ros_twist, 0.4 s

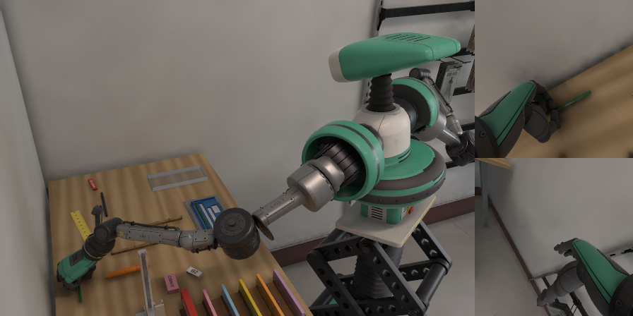R 231 -546 153, 0 0 -100, 100 0 0, 96, tips 15 -12 123, 21 106 124, 4 106 125, -13 107 122, -28 104 102. L 548 676 0, 17 -10 -98, -49 -87 0, 0, tips 17 -36 106, 19 -54 107, 6 -43 67, -10 -40 59, -22 -40 54. Base. Camera -342 1094 901, 54 -68 -50, -78 -63 1

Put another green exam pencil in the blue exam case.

right_twist: {linear: {x: 0.000, y: 0.000, z: 0.000}, angular: {x: 0.00, y: 0.00, z: 0.00}}
right_gripper: {position: 0.096}
right_thumb: {thumb_x: 0.000, thumb_y: 0.000, thumb_z: 0.000}
right_index: {index_x: 0.000, index_y: 0.000, index_z: 0.000}
right_middle: {middle_x: 0.000, middle_y: 0.000, middle_z: 0.000}
right_ring: {ring_x: 0.000, ring_y: 0.000, ring_z: 0.000}
right_little: {little_x: 0.000, little_y: 0.000, little_z: 0.000}
left_twist: {linear: {x: -0.038, y: -0.172, z: 0.112}, angular: {x: 0.00, y: 0.00, z: 0.00}}
left_gripper: {position: 0.000}
left_thumb: {thumb_x: 0.000, thumb_y: 0.002, thumb_z: 0.000}
left_index: {index_x: 0.000, index_y: -0.004, index_z: 0.002}
left_middle: {middle_x: 0.000, middle_y: -0.003, middle_z: -0.001}
left_ring: {ring_x: -0.002, ring_y: -0.005, ring_z: 0.001}
left_little: {little_x: -0.001, little_y: 0.000, little_z: 0.000}
cmd_vel: {linear: {x: 0.000, y: 0.000}, angular: {z: 0.000}}
